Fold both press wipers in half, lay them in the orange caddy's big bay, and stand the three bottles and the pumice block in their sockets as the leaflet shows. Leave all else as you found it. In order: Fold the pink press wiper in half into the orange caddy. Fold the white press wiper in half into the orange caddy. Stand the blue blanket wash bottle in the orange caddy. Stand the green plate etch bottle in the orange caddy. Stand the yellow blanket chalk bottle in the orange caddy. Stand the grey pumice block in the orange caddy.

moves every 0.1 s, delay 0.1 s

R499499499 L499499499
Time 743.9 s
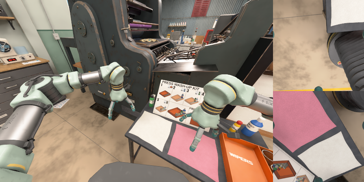C533 R565597309500600500400500509142t500418647i571541647m429541647e625555278 L472600350500600500600500491142t500582647i571459647m429459647e409546317 E505534

E496509
E489530
E480552
E478560
E483546
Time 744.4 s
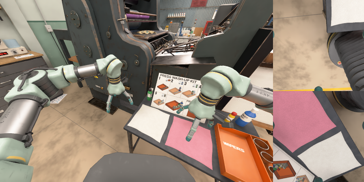C541 R560594313500600500400500504142t500418647i571541647m429541647e622552286 L465597350500600500600500496142t500582647i571459647m429459647e404543314 E503541

hold
hold
hold
hold
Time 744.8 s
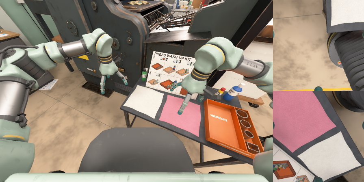C548 R556591318500600500400500499142t500418647i571541647m429541647e619549293 L460594350500600500600500500142t500582647i571459647m429459647e400540312 E500548

hold
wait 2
B501496493
B503489479
R502499499 B505481462
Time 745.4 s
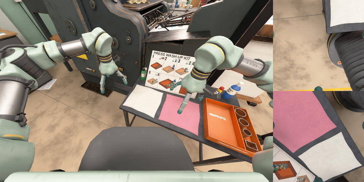C548 R557590318500600500400500499142t500418647i571541647m429541647e621549293 L460594350501600500600499501142t500582647i571459647m429459647e402540312 E500548

B507474448
B509469437
B509465430
B509464428
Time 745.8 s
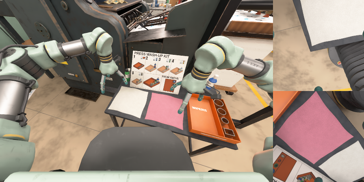C548 R556591318500600500400500499142t500418647i571541647m429541647e620549292 L460594350500600500600500500142t500582647i571459647m429459647e401540311 E500548

B508465430
B508468436
B507473446
B506480460
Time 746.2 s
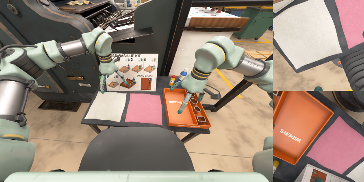C548 R556591317499600500400499499142t500418647i571541647m429541647e618549293 L459593350500600500600500500142t500582647i571459647m429459647e399540311 E500548

B503488476
hold
hold
hold
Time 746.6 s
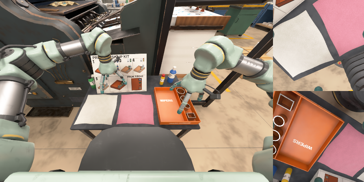C548 R556591317500600500400500499142t500418647i571541647m429541647e618549293 L459594350500600500600500501142t500582647i571459647m429459647e399540311 E500548

hold
hold
hold
hold
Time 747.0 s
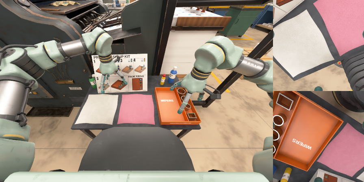C548 R556591318500600500400500499142t500418647i571541647m429541647e619549293 L460594350500600500600500501142t500582647i571459647m429459647e400540312 E500548

hold
R495503500500497500500t500502500i498499500m502499500 L500502497500501500500t500497500i498501500m502501500
R491507502500494500500t500511500i491495500m509495500 L501506496500502500500t500489500i490506500m510506500
R489511503500491500500t500512500i490494500m510494500 L503509495500503500500t500488500i490506500m510506500
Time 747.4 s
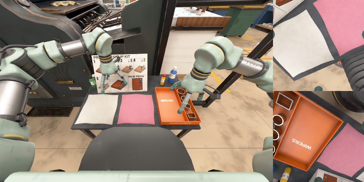C548 R555592318500600500400500496140t500422647i567539647m433539647e619550294 L460595350500600500600500499140t500578647i568461647m432461647e401541312 E500548

R488512504500490500500t500510500i491495500m509495500 L503510496t500490500i490506500m510506500
R486515504500487500500t500507499i491495499m509495499 L503511495500503500500t500493500i491505500m509505500
R483517504500484501500t500506500i491495500m509495500 L503512494500504500500t500494500i490506500m510505500
R481518505500482501500t500505500i491495500m509495500 L504514493500505499500t500495500i490505500m510505500
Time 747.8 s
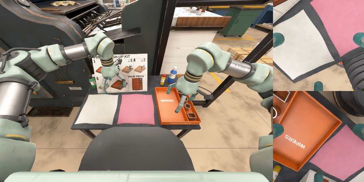C548 R550597320500600499402499482112t500434647i555532647m445532647e615553297 L461599348500600500600500496112t500566647i555468647m445468647e401543312 E500548

R482519505500481501500t500506500i490494500m510494500 L505517492500506499500t500494500i491505500m509506500
R483518505500480500500t500507500i490494500m510494500 L506519492500507500500t500493500i490506500m509506500
R484518505501480500500t500508500i490494500m510494500 L506519491500507500500t500492500i490506500m510506500
R484516505501481500500t500508500i490494500m510494500 L506519491499508500500t500492500i490506500m510506500
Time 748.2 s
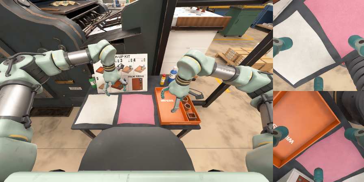C548 R545604322499600499409499459090t500442647i544525647m456525647e611556301 L463605346500600500599500488089t500557647i543475647m456475647e401547312 E500548

R484516505500481501500t500508500i490494500m510494500 L506519491499508500500t500492500i490506500m510506500
R484516504500480501500t500508500i490494500m510494500 L506519491500508500500t500492500i490506500m511506500
R485516504500480500500t500508500i491495500m509495500 L506520491500508500500t500492500i494503500m506503500
R486516504500480500500t500512500i495497500m505497500 L506520491500509499500t500489500i495503500m505503500
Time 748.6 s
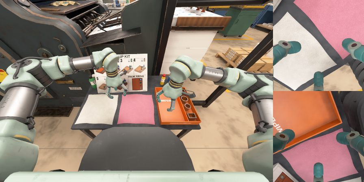C548 R539610324499600499421498439065t500452647i532519647m468519647e606558304 L465613343500600499598500478065t500547647i532481647m468481647e402551313 E500548

R486515505500481500500t500512500i496498500m504498500 L506519491500509499500t500488500i496502500m504502500
R486516505500481501500t500511500 L507520491500509500500t500495499i498501499m502501499
R486516505500481501500t500507498i488493496m512493496 L507519491500508500500t500492498i487508496m513507496
R486517504500480500500t500503500i499500500m501500500 L507520492500508500500t500496500i499501500m501500500
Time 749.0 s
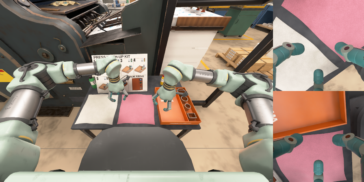C548 R534616326499600498438498422048t500466646i527516646m473516646e602560307 L468620340500600498595499468051t500537646i527484646m473484646e403555313 E500548

R486517504500480500500t500501500i502501500m498501500 L506520492500508500500t500492499i492505498m508505498
R486518504500480500500 L505520492500509500500t500499501i505497502m495497502
R486518505500481500500 L505520491500508500500m496498501
R486519505500481500500 L506519492500507500500
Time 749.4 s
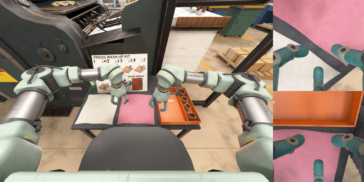C548 R529623327500600497458497409050t500467646i528516646m472516646e597562310 L470627338500600498591499459045t500532646i526485646m474485646e405559314 E500548

R486519505500481500500 L506519492500507500500
R486520504500481501500 L506519492499507500500i501499500
R487522504500482501500 L505518492499506500500e504517499
R487523504500483501500 L505516493500505499500e504516499
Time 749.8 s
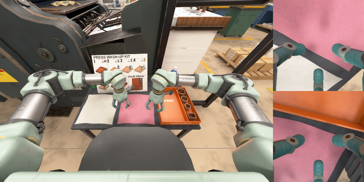C548 R525630329500600497480497402050t500467646i529516646m471517646e592565312 L472634335500600497587499451049t500533647i528484647m472484647e407564314 E500548

R487522505500484500500 L504514494
R489519504500488500500 L503512495500502500500
R492516503 L503510496
R495515502500497500500 L503509496500501500500
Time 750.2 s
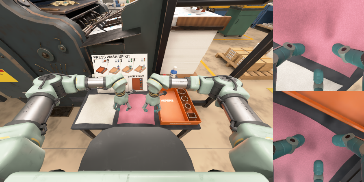C548 R521638331500600496495496400050t500467646i529516646m471516646e587568314 L473639334500600497586499449049t500533647i528484647m472484647e408567314 E500548

R496513502500498500500 L503508496500501500500
R497508501
hold
R499500499
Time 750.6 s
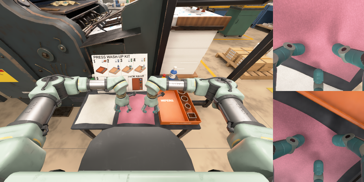C548 R520641332500600496497496400050t500467646i529516646m471517646e586571314 L474641333500600497585499448049t500533647i528484647m472484647e408569313 E500548

hold
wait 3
R500498498 L500498499
R500497498
hold
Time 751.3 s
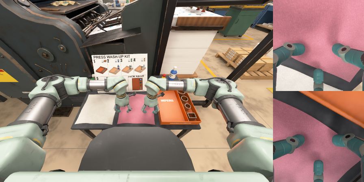C548 R519641332500600496497496400050t500467646i529516646m471516646e586571314 L474641333500600497585499448049t500533647i528484647m472484647e408569313 E500548

hold
hold
Lt500489500i511494500m508505500
Lt500487502i516491500m508505502
Lt500486502i516491500m508505502
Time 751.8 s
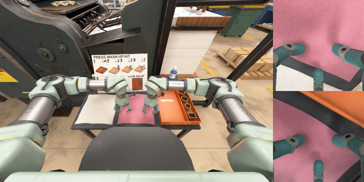C548 R519641332500600496497496400050t500467646i529516646m471516646e586571314 L474641333500600497585499448047t500528647i533481647m475486647e408569314 E500548

Lt500485499i513493499m509505501
Lm511506499
Li504498500m511506498
hold
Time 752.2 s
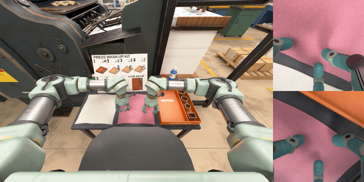C548 R520641332500600496497496400050t500467646i529516646m471517646e586571314 L474641333500600497585499448039t500511647i548473646m486492648e408569314 E500548

hold
hold
Rt500477500i492495502m508495502
hold
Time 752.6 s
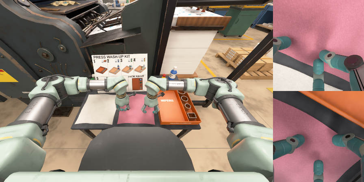C548 R520641332500600496497496400050t500466646i529516646m471516646e586571314 L474641333500600497585499448035t500510647i549472647m491495647e408569314 E500548

Ri492495502m508495502
Ri490494500m510494500
Ri489494499m511494499
Ri489494498m511494498
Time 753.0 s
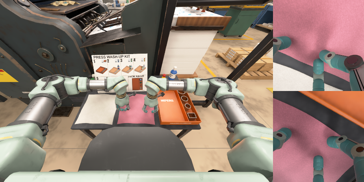C548 R520641332500600496497496400049t500444646i518510649m482510649e586571314 L474641333500600497585499448035t500510647i549472647m491495647e408569314 E500548

hold
hold
hold
R500500499
